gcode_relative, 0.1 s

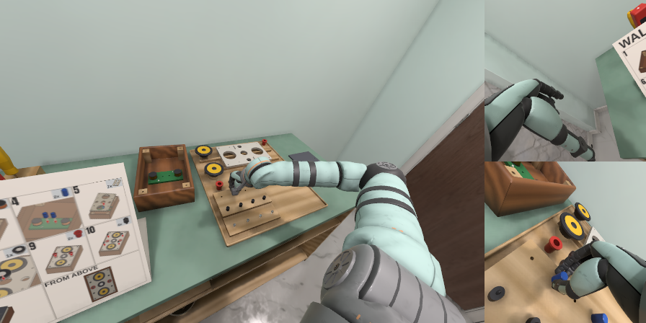R 470 -388 43, 1 0 -100, 96 -27 0, 7, tips 13 29 104, 20 49 105, 6 49 105. L 480 452 317, 13 3 -99, -97 -20 -14, 61, tips 13 11 103, 13 -89 104, 5 -37 63. Base. Head -43 29. Camera 183 -62 527, 51 -60 -62, -66 -73 16

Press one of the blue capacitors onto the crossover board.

T1 G91 G1 X0.0 Y0.0 Z0.0 A0.0 B0.0 C0.0 S0.0
